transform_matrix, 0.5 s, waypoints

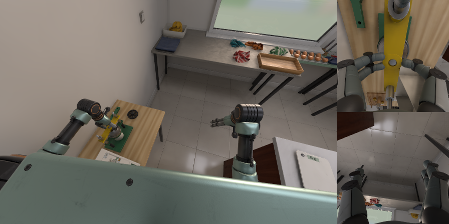R 437 -283 264, 27 -11 -96, 1 99 -11, 126, tips 0 -75 146, 12 74 147, -12 74 147. L 373 418 172, -1 1 -100, -15 -99 -1, 30, tips 0 25 129, 12 -22 130, -12 -23 131. Base. Camera 121 9 843, 53 6 -85, 12 -99 0
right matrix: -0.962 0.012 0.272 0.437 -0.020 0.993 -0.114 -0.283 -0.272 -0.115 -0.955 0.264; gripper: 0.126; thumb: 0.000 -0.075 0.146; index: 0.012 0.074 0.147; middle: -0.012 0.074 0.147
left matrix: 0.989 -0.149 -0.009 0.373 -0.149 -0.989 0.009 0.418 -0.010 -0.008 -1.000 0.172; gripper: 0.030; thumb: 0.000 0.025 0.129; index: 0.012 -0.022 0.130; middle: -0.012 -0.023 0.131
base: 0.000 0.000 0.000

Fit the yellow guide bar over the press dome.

right matrix: -0.962 0.012 0.272 0.437 -0.020 0.993 -0.114 -0.283 -0.271 -0.115 -0.956 0.264
left matrix: 0.989 -0.148 -0.009 0.373 -0.148 -0.989 0.010 0.418 -0.010 -0.008 -1.000 0.159; gripper: 0.015; thumb: 0.000 0.002 0.116; index: 0.012 -0.003 0.121; middle: -0.012 -0.002 0.120
